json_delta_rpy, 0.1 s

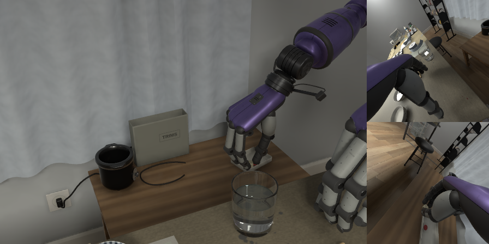R 389 -577 76, 0 0 -100, 100 -1 1, 14, tips 27 63 217, 41 104 219, 10 103 219, -17 73 99, -38 73 89. L 455 -57 360, 0 0 -100, -100 0 0, 168, tips 26 19 216, 37 -182 218, 7 -183 219, -22 -184 213, -49 -181 180. Camera 970 361 843, -31 -81 -49, -93 38 -4

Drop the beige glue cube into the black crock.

{"right": {"position": {"x": 21.9, "y": -8.4, "z": 7.3}, "grip": 0.00}}
